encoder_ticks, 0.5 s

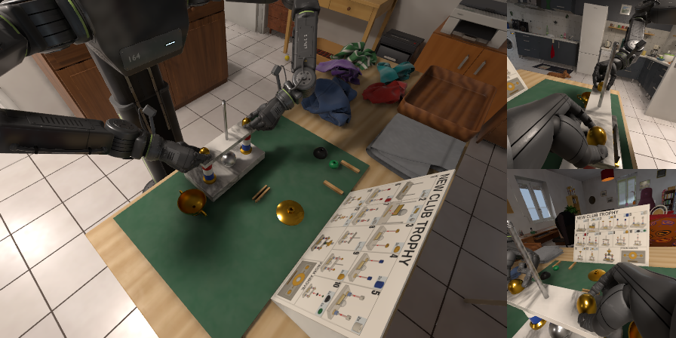R joints 106 55 -147 133 150 29 -5, 404 -87 173, -4 77 -64, 100 5 0, 14, tips 11 22 104, 13 57 106, 6 38 53, -9 36 47, -18 35 42. L joints 96 43 -129 95 -10 48 132, 407 86 174, -68 -36 -64, -47 89 0, 16, tips 13 -18 105, 12 -56 105, 6 -38 53, -9 -36 47, -18 -35 43. Torso joints 776. Base. Camera 777 -321 657, -39 47 -79, 74 67 3
3250,2677,377,3565,3759,2377,1996,14,11,22,104,13,57,106,6,38,53,-9,36,47,-18,35,42,3144,2539,580,3132,1929,2597,3555,16,13,-18,105,12,-56,105,6,-38,53,-9,-36,47,-18,-35,43,776,0,0,2048

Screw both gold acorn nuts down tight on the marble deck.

3249,2676,377,3567,3760,2382,1995,30,13,9,104,13,66,105,6,38,58,-9,34,51,-18,33,46,3141,2542,590,3131,1919,2602,3565,28,14,-11,104,13,-66,105,6,-36,59,-9,-35,51,-18,-33,47,775,0,0,2048
